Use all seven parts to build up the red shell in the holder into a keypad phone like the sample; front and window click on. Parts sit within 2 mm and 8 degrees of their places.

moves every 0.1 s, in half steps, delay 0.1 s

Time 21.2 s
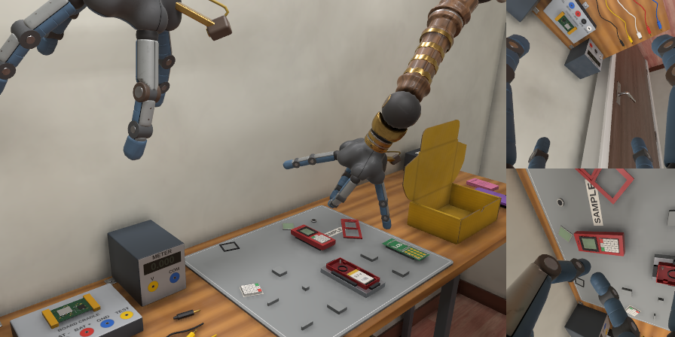C520 R551619522458587527475518405007t500487678i645500659m500513678r355500658e640488552 L450527390452587514564545438195t500610679i610500679m500390679r390500679e566470443

R475546610522466480500i501500499r498500498e524564511
R481544578506474477500t500499501i504500496r495500496e485530499
R490532541490486473500i504500497e459492490
R490518522485492471500r498500498e450492486
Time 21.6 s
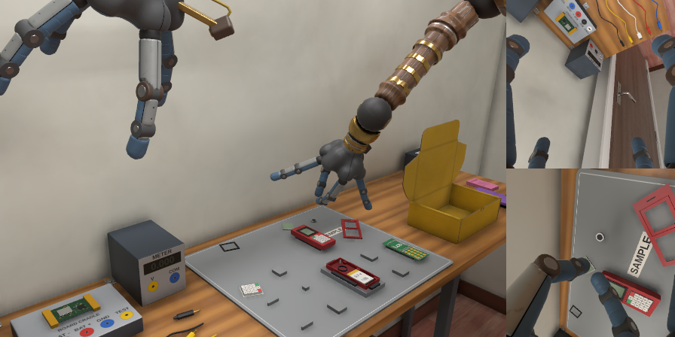C520 R546628546465589528504531405010t500485679i644500660m500514679r356500659e644495554 L450527391452587513564545438195t500610679i610500679m500390679r390500679e566469443

R492520516482494472500i502500498e457514489
R491516520482492472500e463532491
R495532520477490469500e463562491
R494546517474488467500e466598488
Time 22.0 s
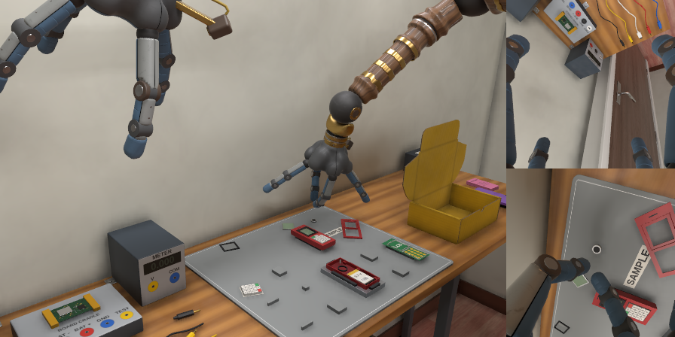C520 R544633551483597515515517403010t500485679i646500657m500514679r354500657e636496552 L450527390452587514564545438195t500610679i610500679m500390679r390500679e566469443

R495544507479492476500e475594487
R501534496491496488500
R502514494
R504502495
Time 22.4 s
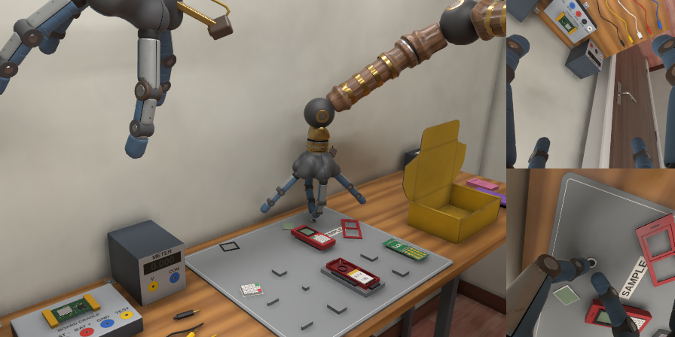C520 R544642553501600499522499402010t500485679i646500657m500514679r354500657e631512550 L450527391452587513564545438195t500610679i610500679m500390679r390500679e566469443

hold
R501498498
hold
hold
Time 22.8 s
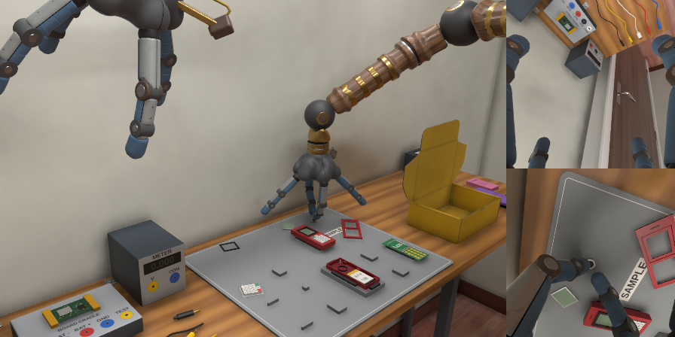C520 R544643553500600500522500403010t500485679i646500657m500514679r354500657e631513550 L450527390452587514564545438195t500610679i610500679m500390679r390500679e566469443

hold
R499498497
hold
hold
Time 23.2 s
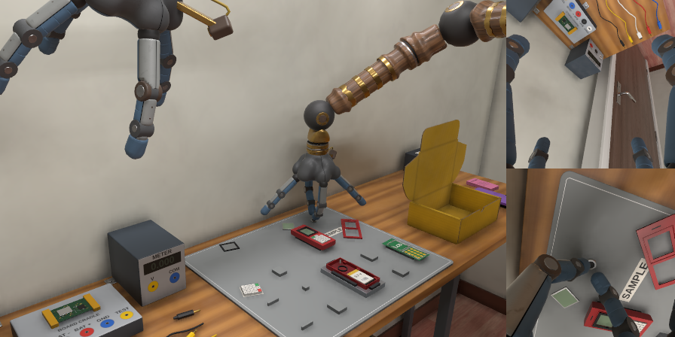C520 R544643553500600500522500403010t500485679i646500657m500514679r354500657e630513550 L450527390452587513564545438195t500610679i610500679m500390679r390500679e566469443

hold
R503504499
R503510499
R503510497
R501506496
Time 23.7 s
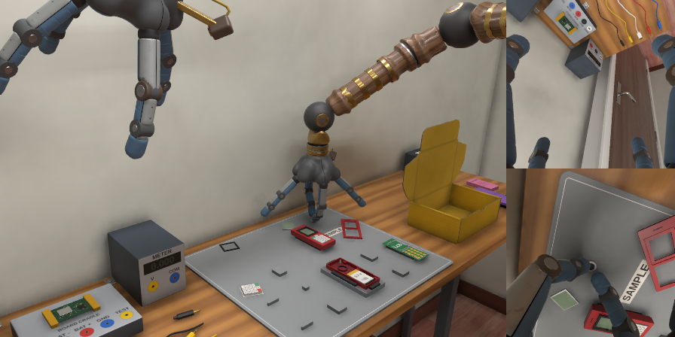C520 R544645553500600500522500403010t500485679i646500657m500514679r354500657e630514550 L450527390452587513564545438195t500610679i610500679m500390679r390500679e566469443

hold
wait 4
R501498496
hold
hold
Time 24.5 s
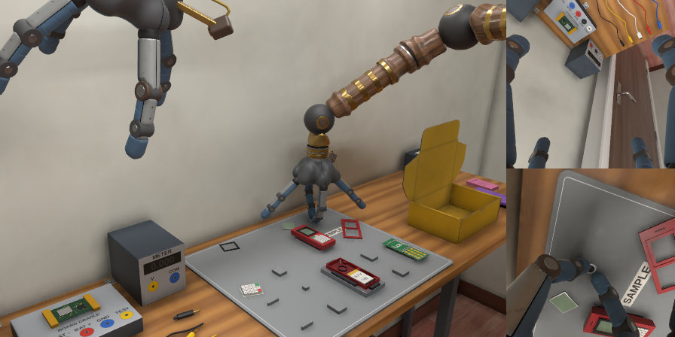C520 R544646553500600500522500403010t500485679i646500657m500514679r354500657e630515550 L450527390452587513564545438195t500610679i610500679m500390679r390500679e566469443

hold
Rt500505500m500495500
hold
Rt500505500m500495500
Rt500505500m500494500
Rt500502499m500497498
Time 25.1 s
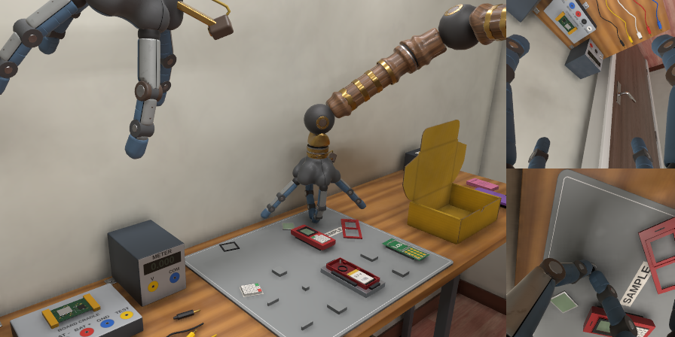C520 R544646553500600500522500403001t500490679i646500657m500511679r354500657e630515550 L450527390452587513564545438195t500610679i610500679m500390679r390500679e566469443

Rt500505497i496500503m500492495r504500503
Rt500510495i493500506m500486492r507500506
Rt500511495i492500506m500484492r508500506
Ri492500506r508500506
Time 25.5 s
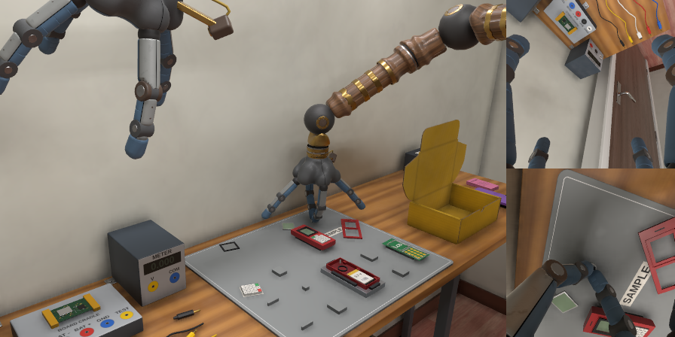C520 R544646553500600500522500403000t500492679i643500660m500509679r357500660e630515550 L450527390452587513564545438195t500610679i610500679m500390679r390500679e566470443

Rt500510494i492500506r508500506
Ri492500505r508500505
Ri492500505r508500505
Ri492500505r508500505
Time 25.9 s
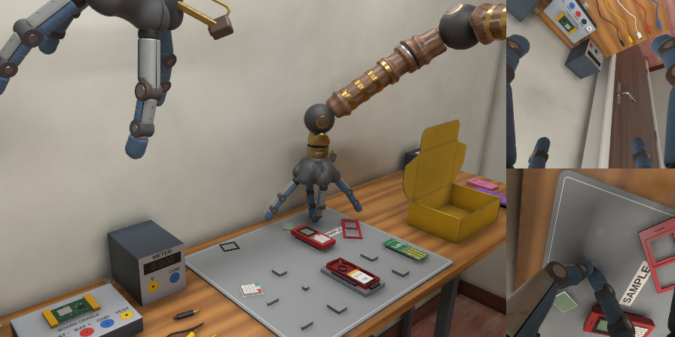C520 R544645553500600500522500403000t500492680i634500667m500508680r367500667e630515550 L450527390452587513564545438195t500610679i610500679m500390679r390500679e566470443

Ri492500505r508500505
Ri492500505r508500505
Ri491500504r509500504
Ri491500504r508500504
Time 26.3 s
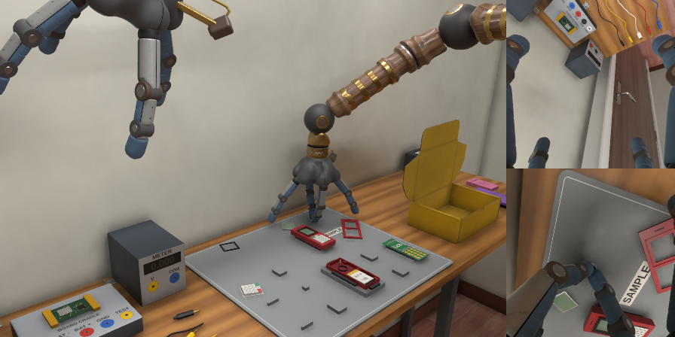C520 R544645553500600500522500403000t500492679i624500673m500508680r376500673e630515550 L450527390452587513564545438195t500610679i610500679m500390679r390500679e566470443

hold
hold
hold
R501498496
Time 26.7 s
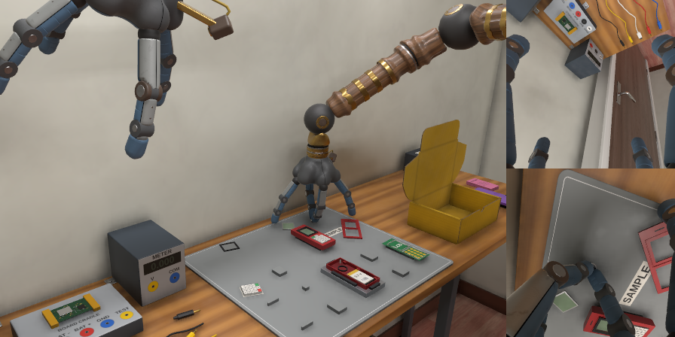C520 R544645553500600500522500403000t500492679i616500677m500508680r384500677e630515550 L450527390452587513564545438195t500610679i610500679m500390679r390500679e566470443

R501488496
R501472496
R502458494507500509500e508464507
R506452489520500522500
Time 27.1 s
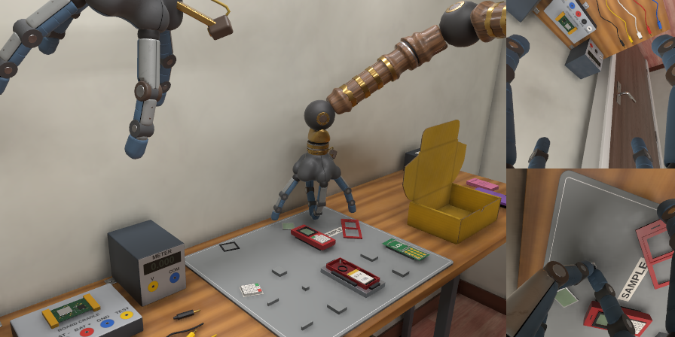C520 R544642553499600501522501403000t500492679i615500677m500509680r384500677e631513550 L450527390452587513564545438195t500610679i610500679m500390679r390500679e566470443

R509452482527500531500
R509456476526500533500e529442508
R506464470523498530500e523466506
R507470469522498529500
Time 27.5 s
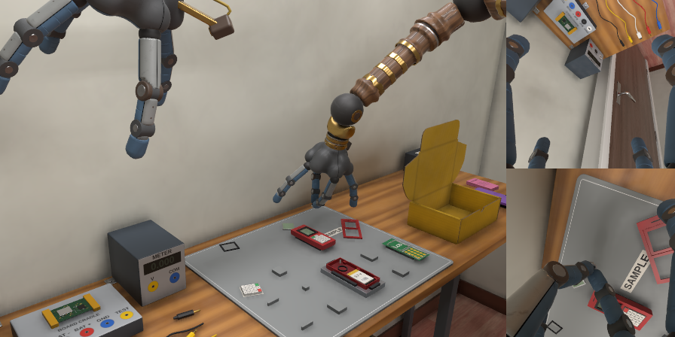C520 R545632549477595520520525405000t500492679i615500677m500509680r384500677e638498553 L450527390452587513564545438195t500610679i610500679m500390679r390500679e566470443

R506472470522500529500e565550515 Le496500499
R509470457516500527500e580584514
R509452427507498517500e555556507
R513446398497498508500e516518502
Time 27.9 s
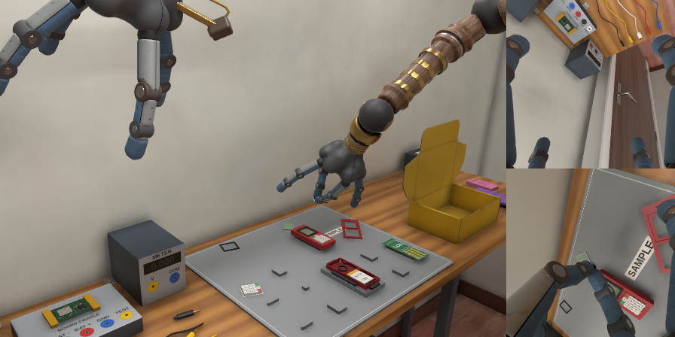C520 R546625541460586531514539409000t500492679i615500677m500509680r384500677e652506556 L450527390452587513564545438195t500610679i610500679m500390679r390500679e566469443

R513460379493498502500e486512497
R514480373491498501500e480524497
R515496376489498502500e473536492
R516512378489498502500
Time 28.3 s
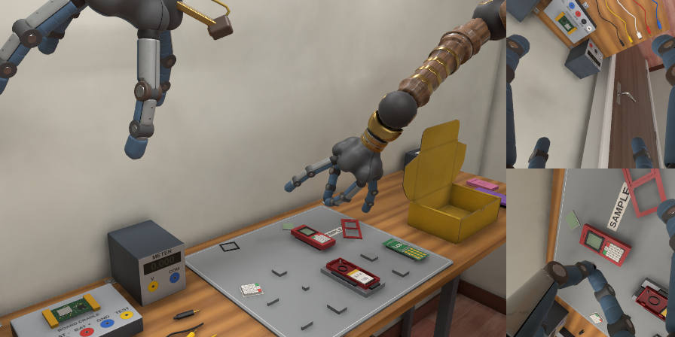C520 R549617515456586526514535407000t500492679i615500677m500509680r384500677e653509556 L450527390452587513564545438195t500610679i610500679m500390679r390500679e566469443

R516530378487496500500
R513544392489498490500e451574478
R507554415494502464500e421588461
R499560436499504444500e404600447
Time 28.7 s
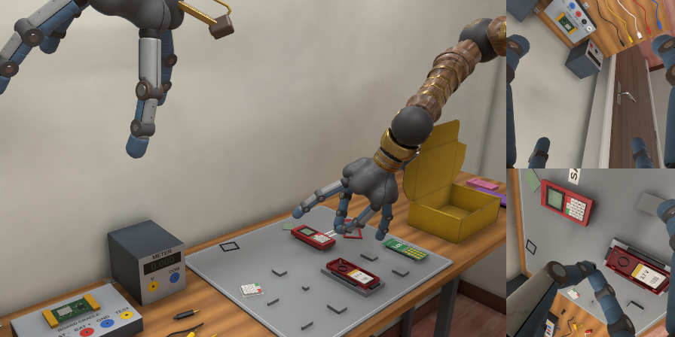C520 R552625491461590518517526405000t500492679i615500677m500509680r384500677e645523553 L450527390452587513564545438195t500610679i610500679m500390679r390500679e566469443

R497558454500504447500e418594443
R499552472501504460500e436560454
R502538488503502480500e459528473
R503526497
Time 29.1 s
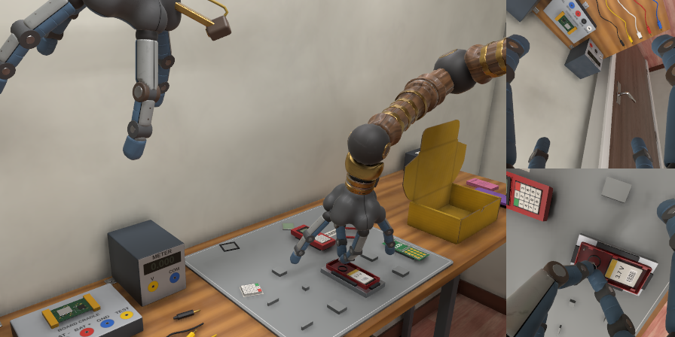C520 R552638483495598519522520404000t500492679i615500677m500509680r384500677e628541542 L449527390452587513564545438195t500610679i610500679m500390679r390500679e566469443

R504514499
R503502499500500500500
hold
hold
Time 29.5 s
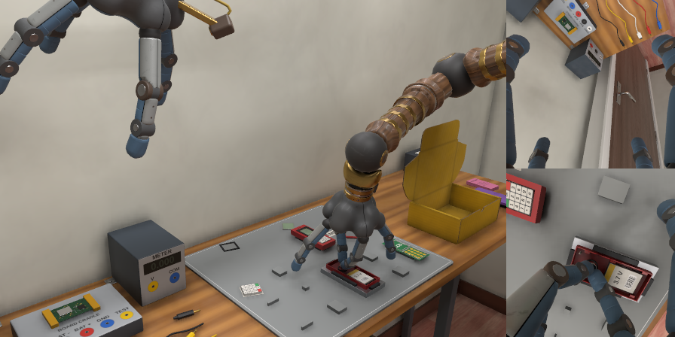C520 R553640483496598520522520405000t500492679i615500677m500509680r384500677e626543540 L450527390452587513564545438195t500610679i610500679m500390679r390500679e567469443

hold
hold
R501502498
R501504498
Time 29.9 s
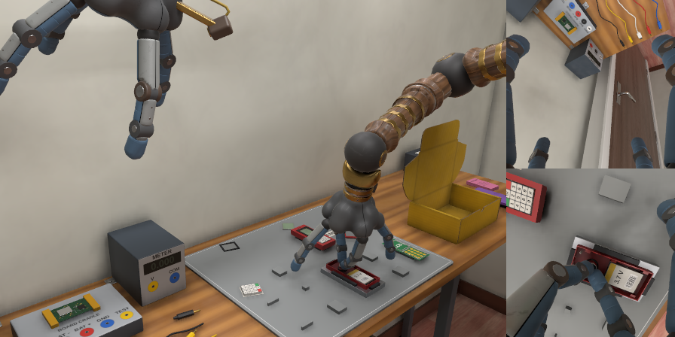C520 R553640483496598520522520405000t500492679i615500677m500509680r384500677e626543540 L450527390452587513564545438195t500610679i610500679m500390679r390500679e567469443

R501504498
hold
R501500496498500499500
R501500496492500497500
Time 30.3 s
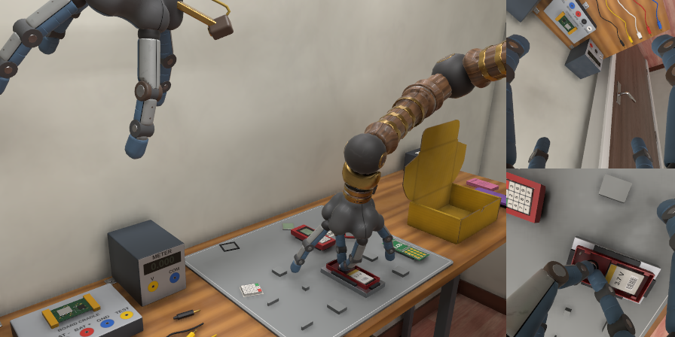C520 R553641483496598519522520405000t500492679i615500677m500509680r384500677e626544540 L450527390452587513564545438195t500610679i610500679m500390679r390500679e567469443

R500500500484500496500
R499500504479500494500
R501500504479500494500
R501500504482500496500
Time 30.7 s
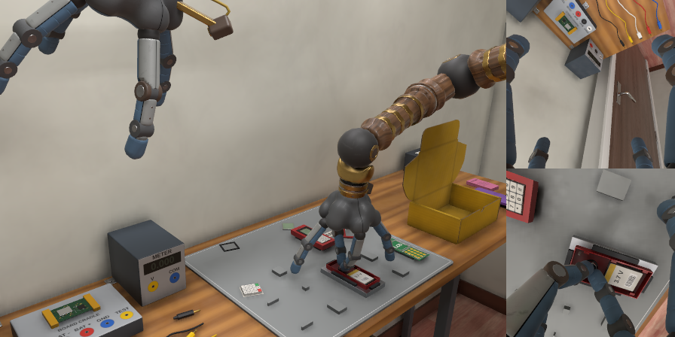C520 R553642483499600507523507403000t500492679i615500677m500509680r384500677e630544542 L450527390452587513564545438195t500610679i610500679m500390679r390500679e567469443

R499500502490500499500
hold
R501500498
hold
hold
